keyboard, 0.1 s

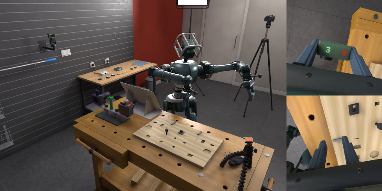R 333 735 1477, -1 100 0, -62 0 -78, 32. L 844 651 1480, 31 91 -26, -64 0 -77, 62. Base. Camera 969, 0 40 92, 100 1 0

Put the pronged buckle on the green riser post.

R> a2 f8 s4 L> x10
